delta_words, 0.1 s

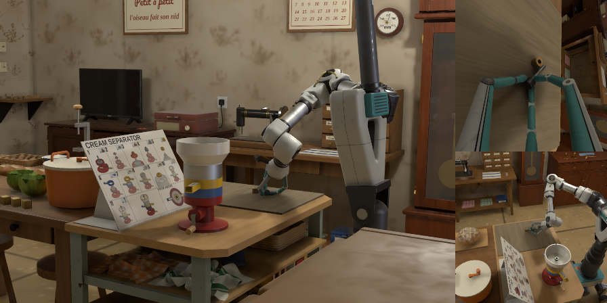R 150 502 2385, -21 68 70, 73 -37 57, 18, tips 0 -17 199, 11 6 199, -13 9 199. Base. Camera 526, 0 14 99, 100 -1 0

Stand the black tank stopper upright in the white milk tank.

R left 2 up 24 near 3 tipaway 0 close 15t500512497i485493494m516487493 B500500500
